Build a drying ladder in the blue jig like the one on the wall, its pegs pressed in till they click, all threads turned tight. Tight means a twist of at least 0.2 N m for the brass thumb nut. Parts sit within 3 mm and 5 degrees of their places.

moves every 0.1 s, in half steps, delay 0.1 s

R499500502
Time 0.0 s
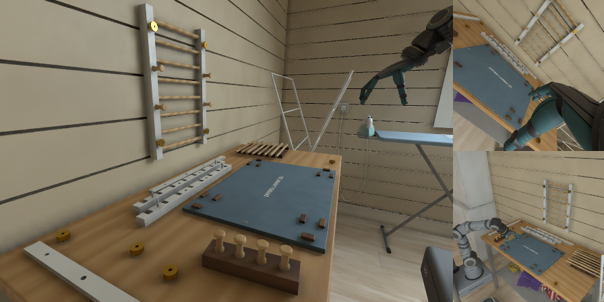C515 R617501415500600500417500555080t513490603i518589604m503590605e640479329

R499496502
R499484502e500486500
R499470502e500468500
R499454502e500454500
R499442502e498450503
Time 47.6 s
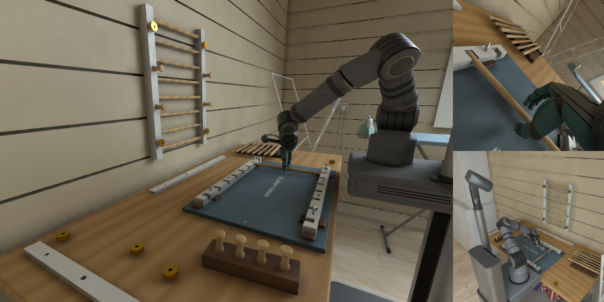C515 R561567459500600501543499590034t511515603i518561605m504562604e606474399

Rt500506501
Rm500497500
Ri500499500
hold
hold
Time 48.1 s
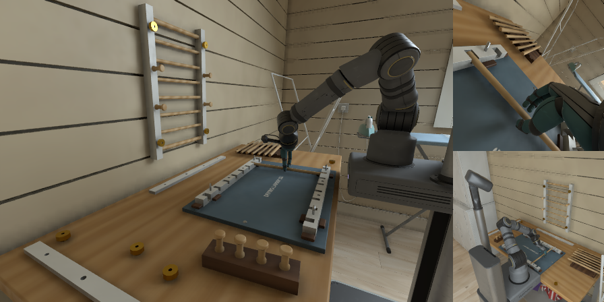C515 R561567459500600501543499590022t511522604i518557605m504557605e606474399

hold
R500482508t502500500
R502464521
R506450552500494500500
R512448584501482499500
R514458614506458497500
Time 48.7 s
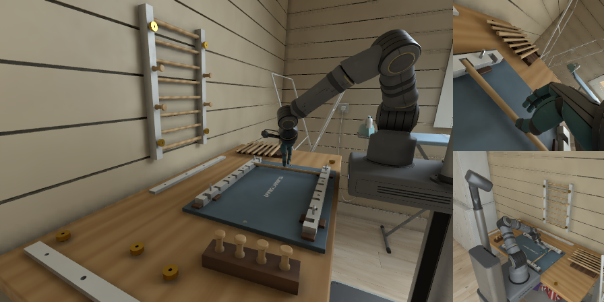C515 R562561462500600501542499591022t512522604i518557605m504557605e608471401

R519474627510436498500
R520488631513420498500
R519494632514414499500
R520498634514412502500
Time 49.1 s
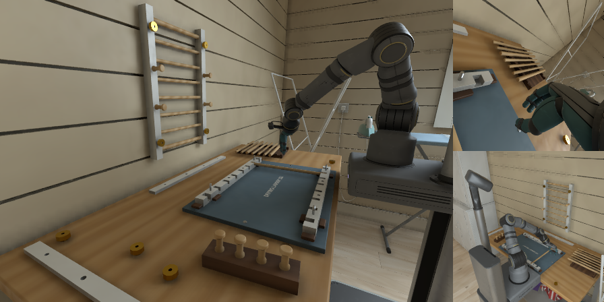C515 R564555484500600505508495600022t513522604i518557605m504557605e609465409

R520502634514412505500
R519500632514412508500e492478635
R518500631514414508500e490496646
R518500631512414511500e480522648
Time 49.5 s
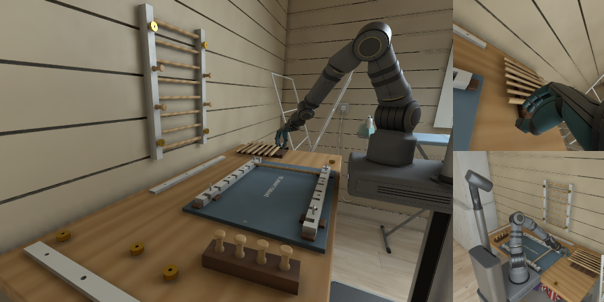C515 R568555509494599513455486588022t513522604i518557605m504557605e608459428

R520506631510416512500e472550654
R523516628506428511500e473572650
R521526621503446508500
R518534593500468506500
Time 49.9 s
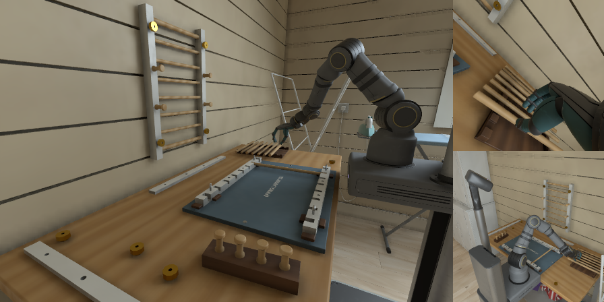C515 R571556533481597513419477553022t513522604i518557605m504557605e603466455

R511536559
R504526528
hold
R500504503
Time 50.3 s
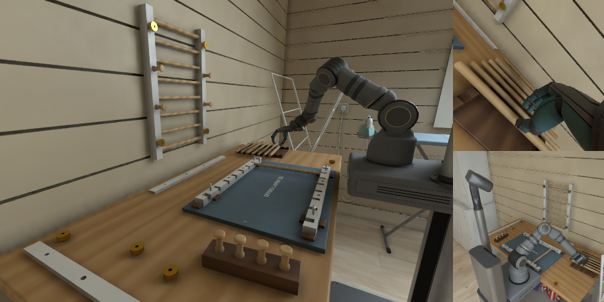C515 R573562546477597510412475541022t513522604i518557605m504557605e602477470

hold
hold
hold
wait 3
R499498499
